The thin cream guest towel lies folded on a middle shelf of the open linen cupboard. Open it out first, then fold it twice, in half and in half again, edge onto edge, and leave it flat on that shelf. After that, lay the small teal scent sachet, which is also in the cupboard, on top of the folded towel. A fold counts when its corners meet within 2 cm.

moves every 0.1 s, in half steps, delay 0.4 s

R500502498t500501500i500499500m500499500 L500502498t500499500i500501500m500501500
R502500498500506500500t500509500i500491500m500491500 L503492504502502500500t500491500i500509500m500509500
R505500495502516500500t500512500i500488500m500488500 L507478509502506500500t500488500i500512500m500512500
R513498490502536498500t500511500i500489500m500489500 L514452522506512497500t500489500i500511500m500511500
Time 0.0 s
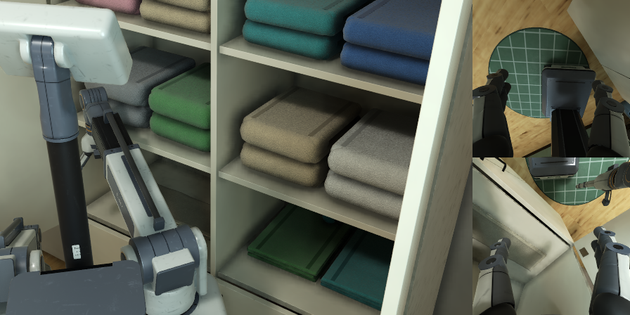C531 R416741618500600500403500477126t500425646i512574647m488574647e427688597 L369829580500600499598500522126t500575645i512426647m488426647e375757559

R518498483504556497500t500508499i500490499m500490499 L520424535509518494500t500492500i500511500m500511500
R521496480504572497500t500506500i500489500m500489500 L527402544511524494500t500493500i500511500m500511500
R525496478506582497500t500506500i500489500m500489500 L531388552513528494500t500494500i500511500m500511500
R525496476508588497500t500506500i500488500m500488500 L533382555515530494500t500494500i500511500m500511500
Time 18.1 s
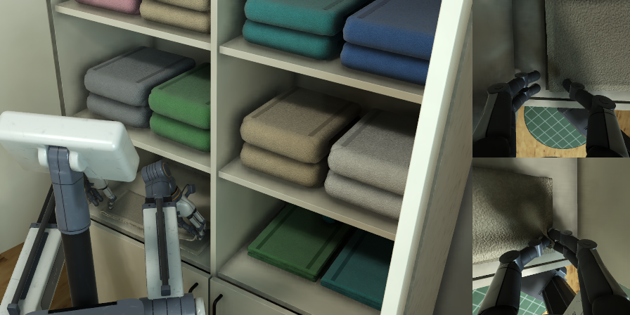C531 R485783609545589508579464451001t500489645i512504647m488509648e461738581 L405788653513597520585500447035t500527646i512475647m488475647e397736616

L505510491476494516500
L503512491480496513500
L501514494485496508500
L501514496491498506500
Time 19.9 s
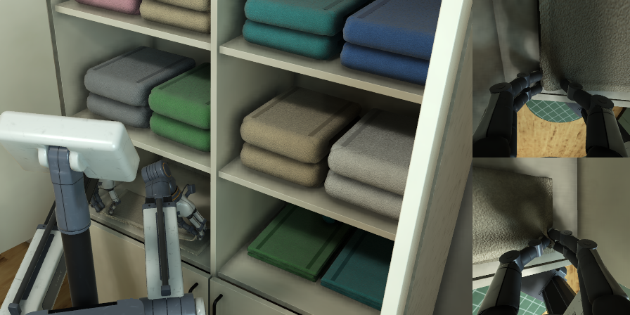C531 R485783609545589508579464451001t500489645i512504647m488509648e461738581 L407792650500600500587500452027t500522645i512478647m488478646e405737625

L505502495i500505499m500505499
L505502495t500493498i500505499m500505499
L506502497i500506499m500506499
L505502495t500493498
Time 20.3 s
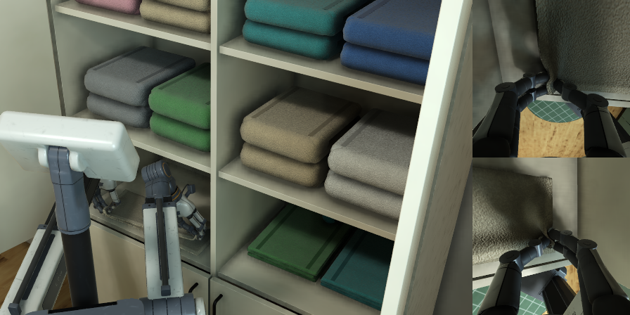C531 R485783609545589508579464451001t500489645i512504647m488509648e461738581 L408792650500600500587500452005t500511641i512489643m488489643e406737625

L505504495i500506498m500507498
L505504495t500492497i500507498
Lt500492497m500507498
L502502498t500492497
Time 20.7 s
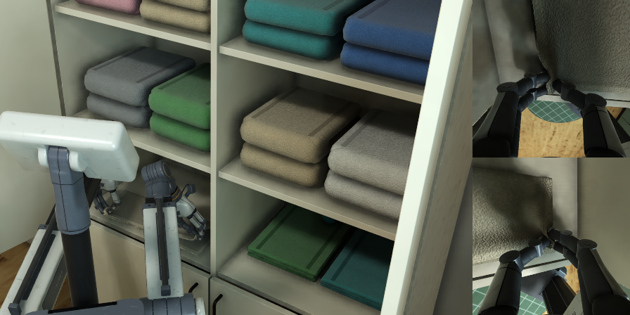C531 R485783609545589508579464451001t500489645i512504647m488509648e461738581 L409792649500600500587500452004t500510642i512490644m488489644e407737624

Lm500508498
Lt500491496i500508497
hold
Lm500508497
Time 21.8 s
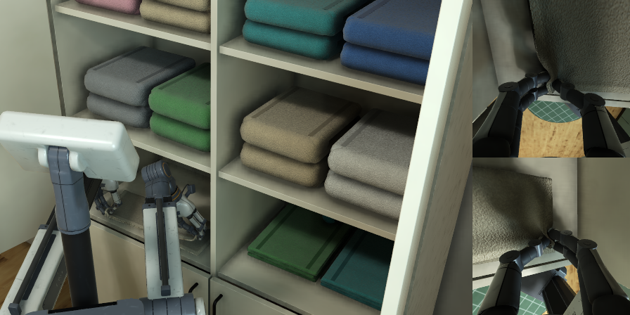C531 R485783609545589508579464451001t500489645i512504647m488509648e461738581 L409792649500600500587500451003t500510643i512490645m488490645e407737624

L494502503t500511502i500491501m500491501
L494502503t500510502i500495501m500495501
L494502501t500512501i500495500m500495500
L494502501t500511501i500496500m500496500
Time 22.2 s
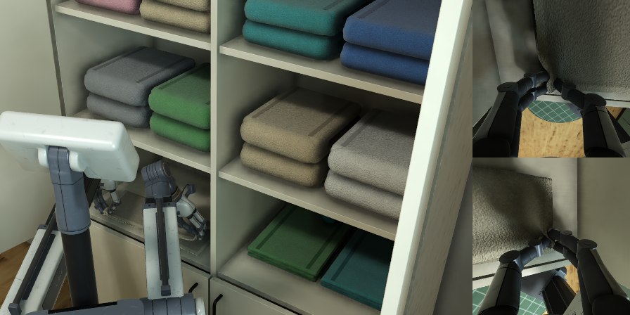C531 R485783609545589508579464451001t500489645i512504647m488509648e461738581 L408792649500600500587500452009t500513644i512487646m488486646e406737625

L494502501t500512501i500495500m500495500
L494502503i500496500
L496500501503500506500
L500500498506500511500
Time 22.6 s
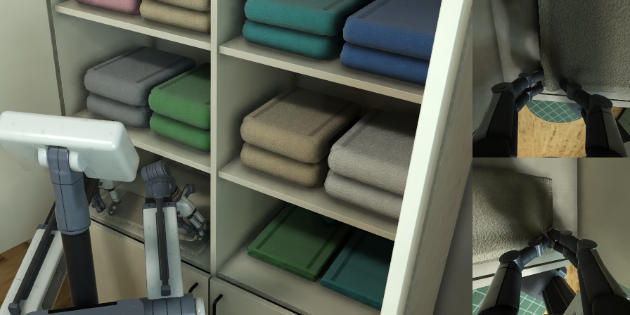C531 R485783609545589508579464451001t500489645i512504647m488509648e461738581 L407792650500600500587500451027t500523645i512480646m488479647e405737625

L502500498506500509500t500501500
Lt500500501
Lt500499500
Lt500498500
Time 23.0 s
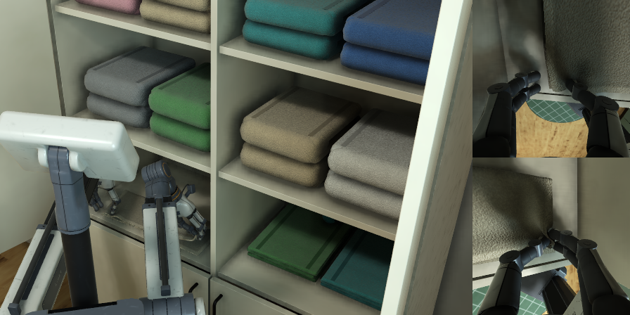C531 R485783609545589508579464451001t500489645i512504647m488509648e461738581 L406792651498600501587502451039t500531646i512475646m488475647e405737626

Lt500497500
Lt500496500
Lt500496500
Lt500496500
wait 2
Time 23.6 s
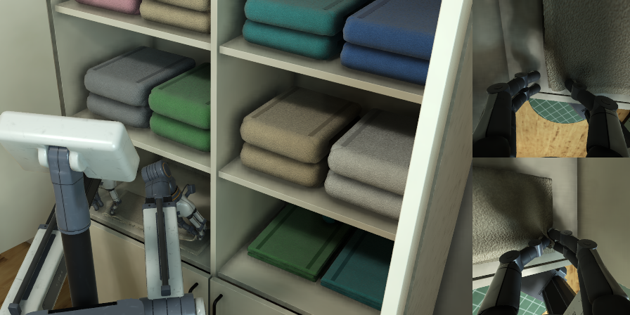C531 R485783609545589508579464451001t500489645i512504647m488509648e461738581 L406791651495600503587505451037t500530646i512475646m488475647e407736624

L502502498t500500499i500499500m500498500
L503502495t500503500i500496500m500496500
L505502495t500507500i500494500m500494500
L507502495i500497500m500497500
L507502495t500511500i500494500m500494499
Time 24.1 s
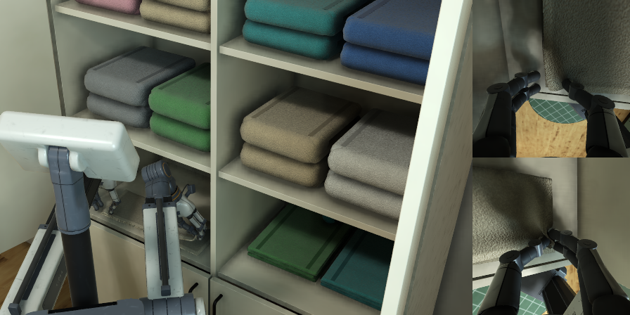C531 R485783609545589508579464451001t500489645i512504647m488509648e461738581 L406791651495600503587505451033t500526646i512475646m488475647e407736624

L507502495t500510500m500496500
Lt500509500
hold
Lm500499500
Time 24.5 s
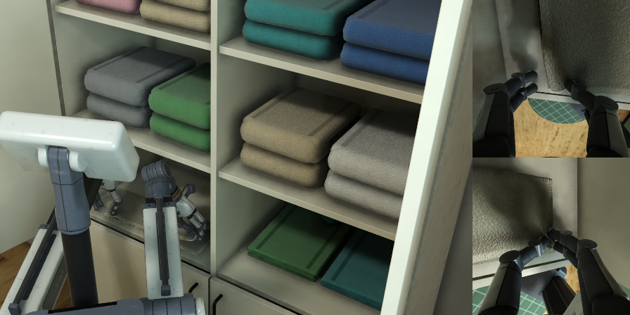C531 R485783609545589508579464451001t500489645i512504647m488509648e461738581 L407791650495600503587506451043t500530645i512470647m488470647e408736624

Lt500502501
Lt500501501
Lt500500501
Lt500498501i500502500m500503500
L496502501t500496500
L492504501t500495500i500505500m500505500
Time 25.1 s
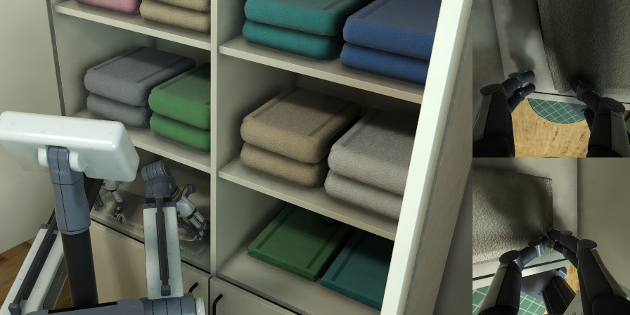C531 R485783609545589508579464451001t500489645i512504647m488509648e461738581 L408791650495600503587505451055t500539645i512466646m488466647e409736623

L490504504t500495500
L490504504t500495500i500505500m500505500
L490502504t500495500i500504500
L490502504t500494500i500504500m500504500
L490504504t500494500
L492504503t500498500
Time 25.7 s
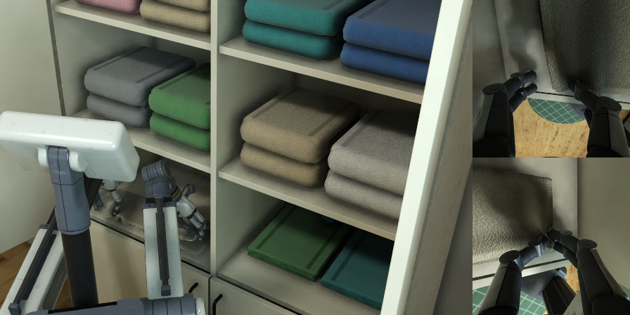C531 R485783609545589508579464451001t500489645i512504647m488509648e461738581 L407791650495600502587505451048t500535646i512470647m488470647e408736624

L494502501t500494498i500505499m500506498
R500500500502500498500 L496502501502500500500t500498500i500501500m500500499
R505494507505496491500 L498496498511502492500t500498500i500499500m500499500
R512486514508494487500 L499490496520504483500
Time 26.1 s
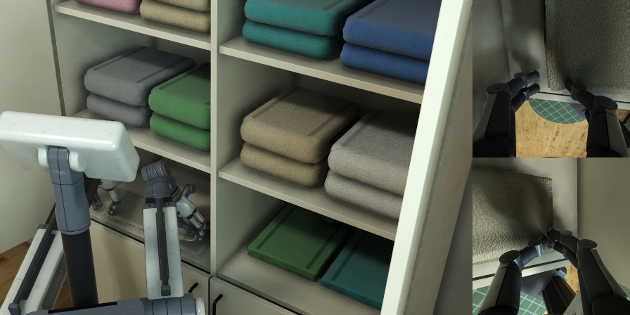C531 R485783609545589508579464451001t500489645i512504647m488509648e461738581 L405791651495600503587505451037t500529646i512474646m488475647e406736625

R515482518510492484500 L503488493525506478500
R517482520512492484500 L507488495525506480500
R521484527514492486500 L511488492520506485500
R525486532515492490500 L517490489514504488500
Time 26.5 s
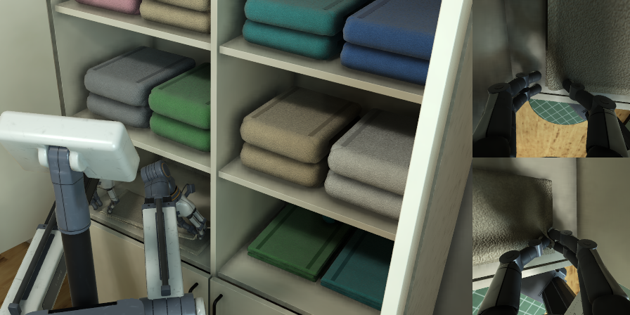C531 R485782610547587510579463451001t500489645i512504647m488509648e461739581 L405791652497600505587505451033t500526645i512476646m488476646e405736623

R528488538517494493500 L524492486511502490500
R533490541520494497500 L528494485509500494500
R533492541520492497500 L532494485508500497500
R531492540518492497500 L530494485505500495500
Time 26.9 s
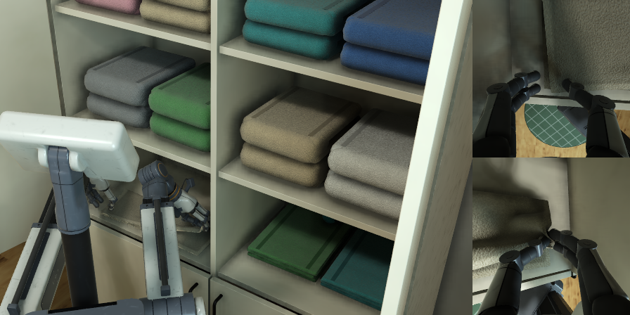C531 R489778615556581520577458452001t500489645i512504647m488509648e460739580 L406788651512597521585501448034t500526645i512475646m488475646e399736613

R518494523512496498500 L518496489
hold
hold
R500502498
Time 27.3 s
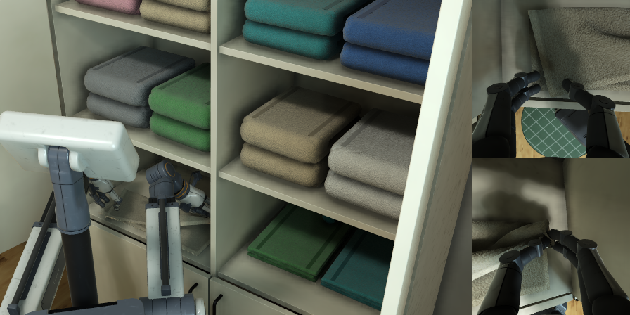C531 R496776624557576532578462451000t500489645i512504647m488509648e464739581 L412787649516595528585501447034t500526645i512475646m488475646e401736607

L500502498
L500502498500498500500
L499506496493490505500
L497508492485482508500
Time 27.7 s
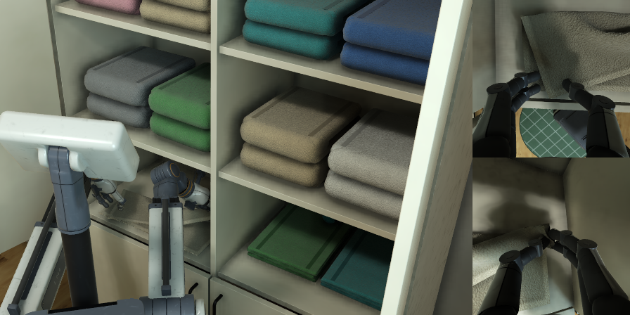C531 R498775628557573537579464450000t500489645i512504647m488509648e466739581 L415786647518594529585500447034t500526645i512475646m488475646e402736605

L497510492481478509500
L496510490479476509500
L498510490479476509500
L496510490479478509500
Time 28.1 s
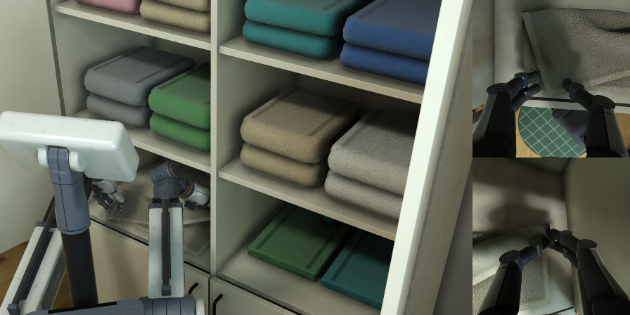C531 R498775628557573537579464450000t500489645i512504647m488509648e466739581 L414787647515595526587500451034t500526645i512475646m488475646e403736606

L495510493479478509500
L497512492481478509500
L499514494487484506500
L499516494490490504500
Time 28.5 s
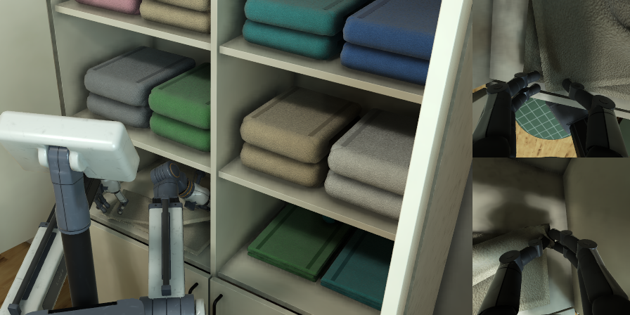C531 R498775628557573537579464450000t500489645i512504647m488509648e466739581 L414789645505599514594500467034t500526645i512475646m488475646e408735611

hold
hold
Lt500501500
hold
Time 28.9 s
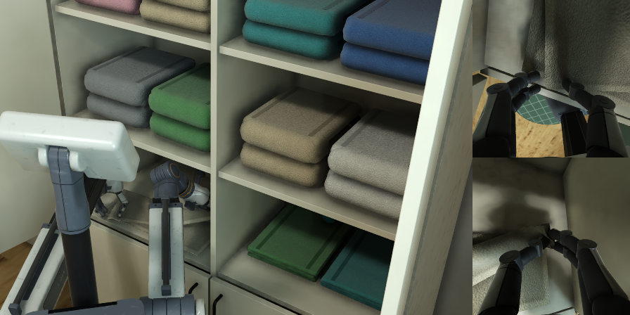C531 R498775628557573537579464450000t500489645i512504647m488509648e466739581 L413791644499600502598502480034t500526645i512475646m488475646e411736617

hold
L502504498t500498500i500501500m500502500
L504504497t500492498i500506499m500506499
L506504497t500487496i500510497m500510497
L506502497t500486496i500511497m500511497
L506502497t500489497i500509498m500509498
L504502497t500492498i500507499m500507499
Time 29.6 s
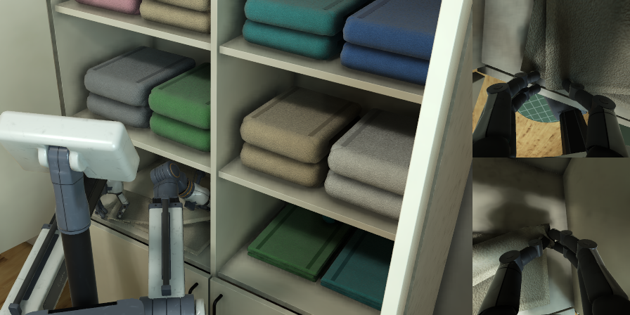C531 R498775628557573537579464450000t500489645i512504647m488509648e466739581 L413792643498600500598502481032t500525645i512475646m488476646e411737618

L504502497t500494498i500506499m500506499
L506500497t500495499i500505499m500505499
L506500497t500495499i500505499m500505499
L506502497t500495499
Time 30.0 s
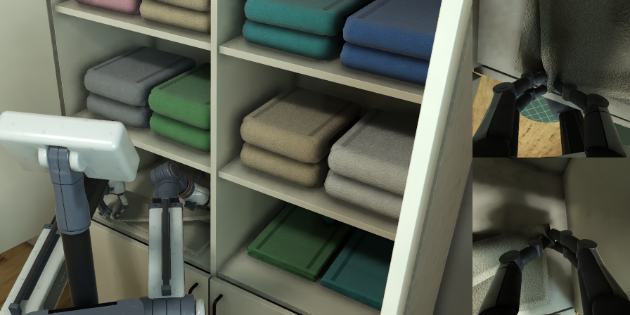C531 R498775628557573537579464450000t500489645i512504647m488509648e466739581 L414792643498600500598502481007t500511641i512487644m488488644e412737618

L506502499t500494498i500505499m500505499
L506502499
L506500497t500494498i500505499m500506499
Lt500493498i500506499m500506498
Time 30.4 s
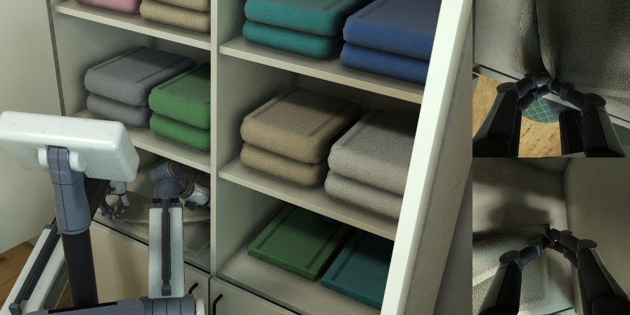C531 R498775628557573537579464450000t500489645i512504647m488509648e466739581 L415792643498600500598502481000t500508641i512490643m488491644e413737618

L504502497
L502502498t500492497i500507498m500507498
hold
Lt500492496m500508497
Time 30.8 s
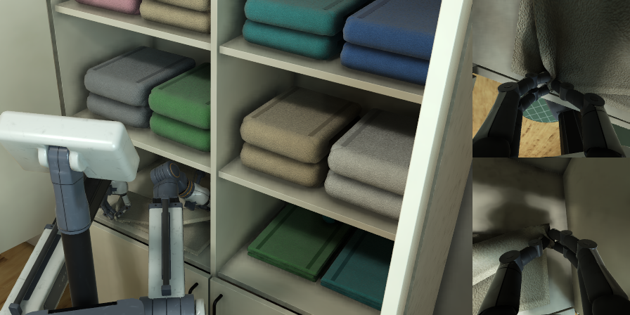C531 R498775628557573537579464450000t500489645i512504647m488509648e466739581 L416792643498600500598502481000t500508642i512491644m488491644e414737618

Lt500491496i500508497
hold
L500500500502500500500
L496494503514504496500m500508497
L495486505527508492500
R500500498 L491480506533512489500
L491480507535512488500
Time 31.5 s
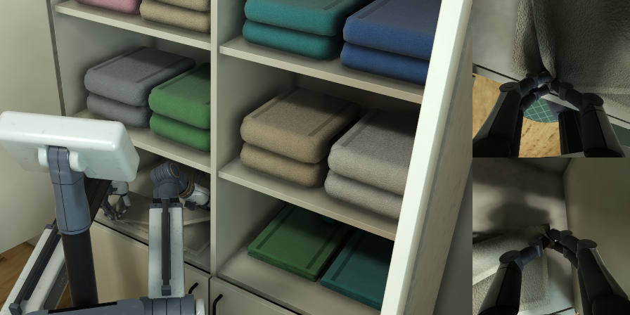C531 R498775628557573537579464450000t500489645i512504647m488509648e466739581 L417792643498600501598502481000t500508643i512491645m488492645e414737617

L492480511535510488500
L496482513533512489500
L497480519533512489500
L498478527533514489500
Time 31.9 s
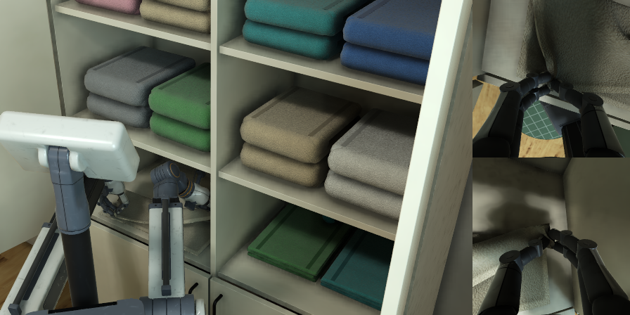C531 R498775628557573537579464450000t500489645i512504647m488509648e466739581 L416789644505598519597500475000t500508643i512492645m488492645e411736610

L501474532530514487500t500490496
L502474538530516487500
L505476544530516487500
R500502500 L508480549530516487500i500508497m500508497
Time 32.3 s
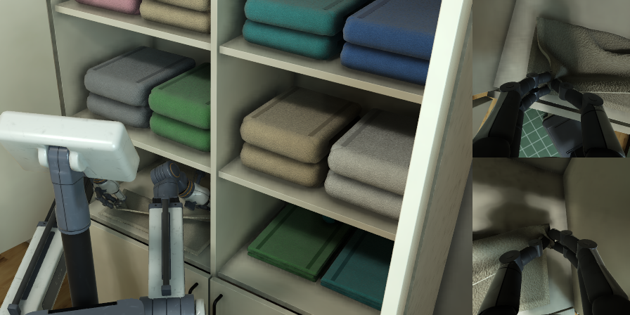C531 R498775628557573537579464450000t500489645i512504647m488509648e466739581 L415784649515590541594499467000t500508643i512492645m488492645e405736600

R503500506502498502500 L514482561521514491500
R504500514507498505500 L522484573513510494500t500490495
R509506521509498507500 L529494578508508497500m500508497
R512512526512498510500 L532508574506508497500
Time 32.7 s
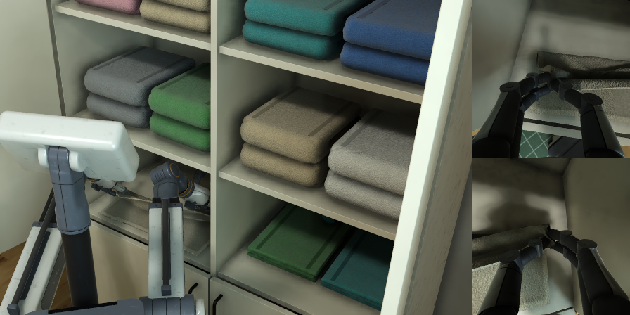C531 R498775628557573537579464450000t500489645i512504647m488509648e466739581 L416779658528578556590499456000t500507643i512492645m488492645e399738599

R519520531517498516500 L531518566i500508497
R522528535522498523500 L529524558500502500500m500508497
R524532537524500526500 L526530551498500502500t500489495
R524532535524500525500 L525532545
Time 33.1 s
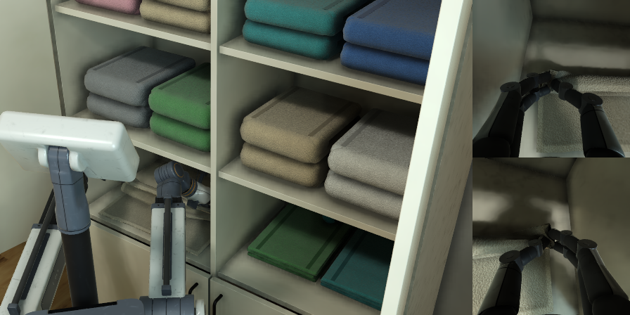C531 R499775631553574541581469450000t500489645i512504647m488509648e468739582 L421776674536571560586500449000t500508644i512492645m488493645e398739610

R521530531 L522530537502500502500i500509497
R517528528507498503500 L519530531505500503500m500509497
R514530526503498495500 L516530526507500505500i500509496
R514528522 L516526522507500505500
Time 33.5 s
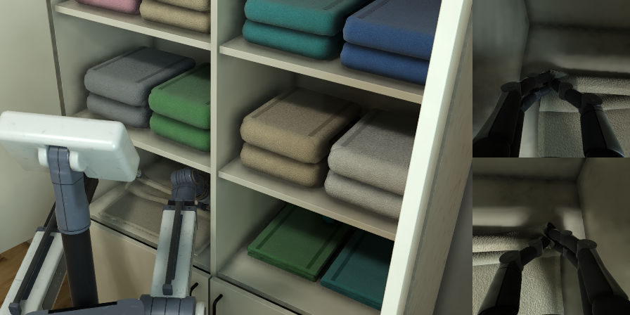C531 R503781640541574553585491447000t500489645i512504646m488509648e477743583 L427782686537572559585500447000t500508644i512492645m488493645e403742624

R508518513 L510518513t500488494i500509496m500509496
R503506504500500498500 L503506504502500500500
hold
hold
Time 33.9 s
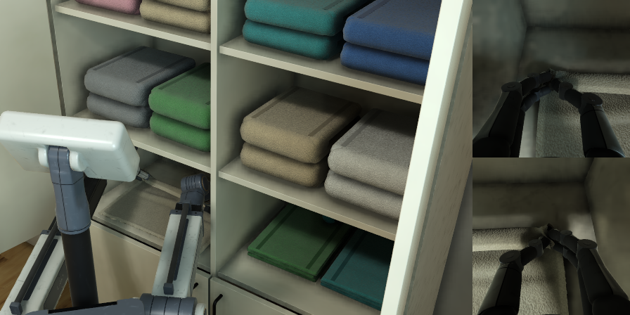C531 R507787646539572557585495448000t500489645i512504646m488509648e481749586 L431788693535571562585504447000t500508644i512492646m488493646e407748630

hold
hold
L500498498
hold
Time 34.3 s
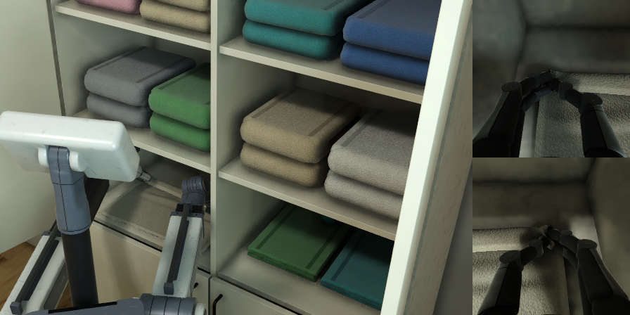C531 R508789647540572557585494448000t500489645i512504646m488509648e482750588 L432789695535570562585505447000t500508644i512493646m488493645e409750631

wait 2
Rt500512495i500493496m500489495 Lt500490495i500508496m500507496
Rt500505497i500500498m500495497 Lt500496498i500502499m500502499
Rt500498500i500507500m500502499 Lt500504501i500496501m500495501
Rt500496501i500509501m500504499 Lt500507501i500494501m500493501
Rt500495501i500509501 Lt500507502i500494501m500493501
Rt500496500i500505500m500503499 Lt500505501
Rt500498500i500502500m500501500 Lt500502500m500498500
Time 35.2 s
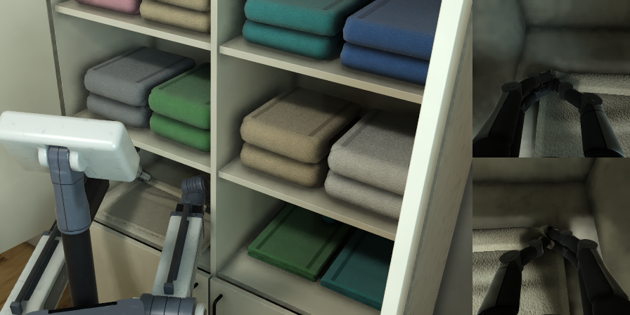C531 R508789647540572557585494448001t500489645i512505646m488510648e482750588 L432789694535570562585505447000t500508644i512492646m488493645e409750631

hold
R506502511501500496500t500497500i500504500m500504500 L509502509510500498500t500504500i500496500m500496500
R517506534502500488500 L527508528523502494500
R526508549501500484500t500493500i500507500m500508500 L537510539534504495500t500508500i500492499m500492500
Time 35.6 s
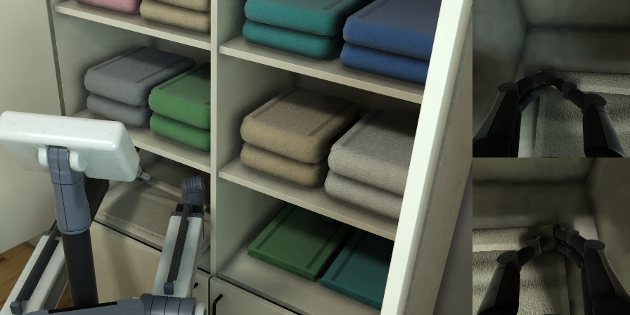C531 R508789647540572557585494448012t500485646i512514647m488514647e482750588 L432789695535570562585505447012t500515646i512486647m488486647e409750631

R524504547500500486500t500494500i500506500 L533506539536504498500i500494500
R520498539496500488500m500505500 L527500532537506504500
R517492532496500488500 L524496525538506510500
R514490526496500490500t500497500i500503500m500503500 L519494519536506510500t500502500i500497500m500497500
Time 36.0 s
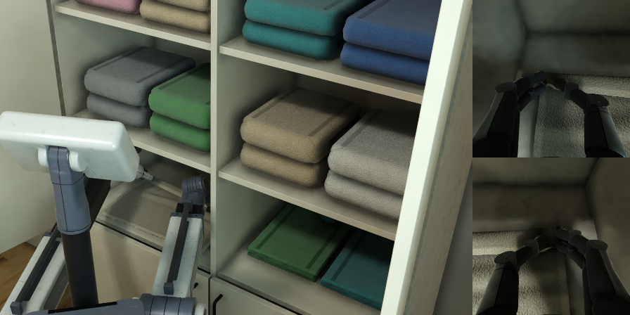C531 R510789651542570557585491448017t500482646i512517647m488516646e482752591 L435789697536564567585508447018t500518645i512483647m488483646e410753631

R511488518495500493500 L515490516534504511500t500502500m500498500
R506480509497500496500 L505482507519502503500
R497472494503500504500 L499474492493500491500
R489468480507500509500 L489466482473496482500
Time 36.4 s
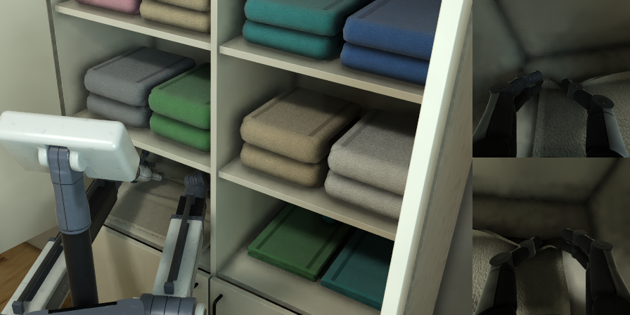C531 R514789660549567556584482448029t500476646i512522647m488523647e483753601 L441789705538546580582524448030t500524645i512478647m488477646e415763631

R485470470508500511500 L484466474467496481500
R477476455502502512500 L471472458466496487500
R465486431492502511500 L455482436463496498500
R456492412485502510500 L445492420462496504500
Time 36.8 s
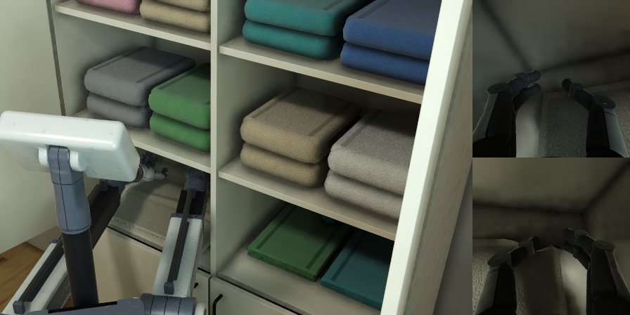C531 R516785662550567555583480448034t500474646i512525647m488525647e483749604 L443786707539537584580531449033t500526645i512475647m488475646e416764630

R454498404483502511500 L440496414462498506500
R453502406481504509500 L442500414463498510500
R453508410475506508500 L444504416463500512500
R454514414469506507500 L447510419466500514500
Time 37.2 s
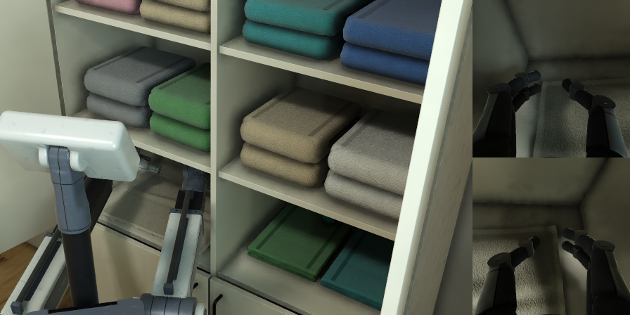C531 R511780653545570555584487447034t500474646i512525647m488525647e482744595 L437780698540553574584511447034t500526645i512475647m488475646e410751628

R453518418464506506500 L447514423470500515500
R454520424462508506500 L452518425473500519500
R456522430463508508500 L452518429473500519500
R462522437466508516500 L457518436471500519500
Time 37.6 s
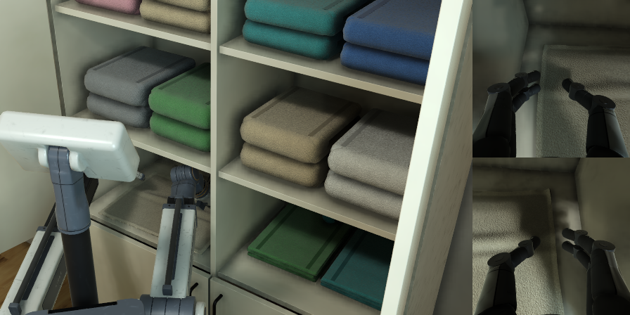C531 R501780633541580543584485447034t500474646i512525647m488525647e476740583 L425780680535573558585502447034t500526645i512475647m488475646e403741620

R469520448472506525500 L463518445469500519500
R477520455477508532500 L468520450469500519500
R479520457479508534500 L470520452469502519500
R484514466484506527500 L476516463474502516500
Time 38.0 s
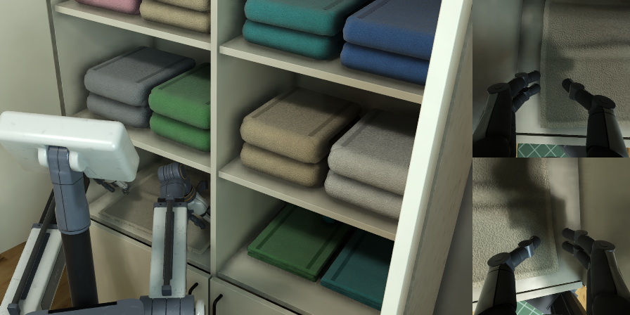C531 R491784616539590520582476448034t500474646i512525647m488525647e469739581 L414784664525587542585501447034t500526645i512475647m488475646e398737614

R491508481 L489508482
R497504494 L497504494496500503500
R500502498498500500500
hold
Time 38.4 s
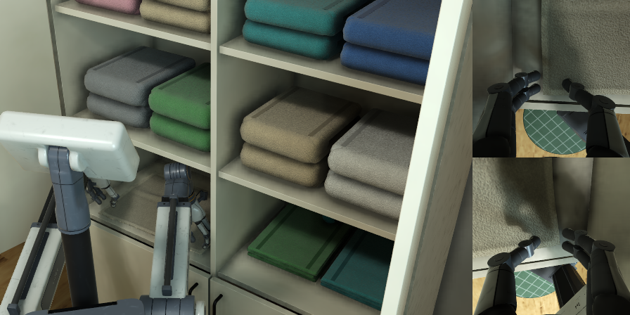C531 R485788606520598502584484448034t500474646i512525647m488525647e474738581 L407788652513597521585500447034t500526645i512475647m488475646e398735615

hold
hold
hold
hold
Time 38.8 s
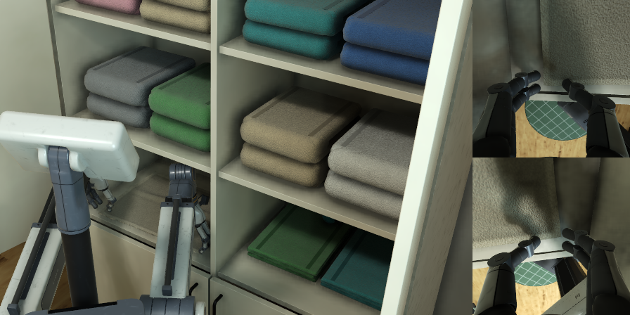C531 R484789603515599498584486447034t500474646i512525647m488525647e475738581 L405789650509598515585500447034t500526645i512475647m488475646e399735616

hold
R504504499501498506500 L500506500493498505500
R512508500503492516500 L500516502482494511500
R518514499503490518500 L501522504478492514500
R514520500503492516500 L498526502482492511500
R508518501502494510500 L498520500489496508500
L498512500
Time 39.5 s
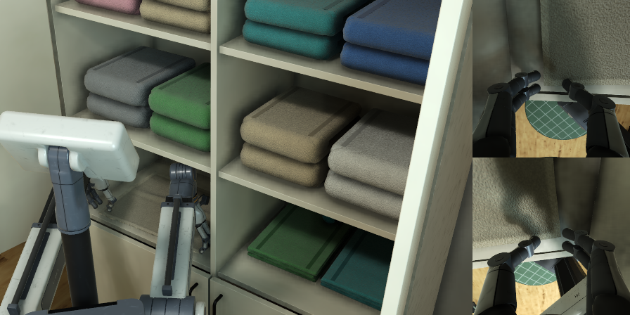C531 R484789603513599498584488448034t500474646i512525647m488525647e476738581 L405789650508599513585500447034t500526645i512475647m488475646e399735617

hold
L498512498t500500501
hold
hold
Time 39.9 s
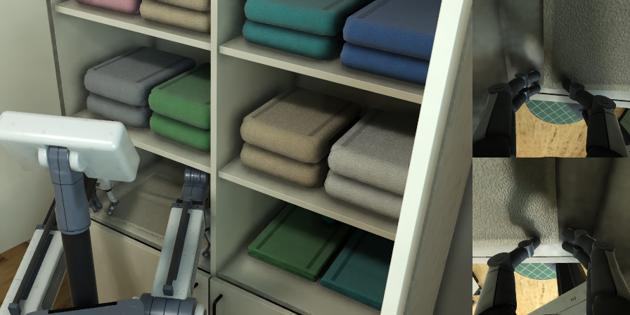C531 R487792604502600499588498453034t500474646i512525647m488525647e483740581 L405793651500600501587500452034t500526645i512475647m488475646e403738625

hold
R498506502t500502500i500498500m500498500 L498510498t500499501i500502500m500501500
R496506501t500507499i500495499m500495499 L499508496t500494499i500506499m500505499
R494504501t500502500i500499500m500499500 L501508496500500502500t500496500i500504500m500505500
R494504499t500506499i500495499m500495499 L503506495t500495499i500504499m500504499
R494504499t500502500i500497500m500498500 L503506493t500488497i500508498m500508498
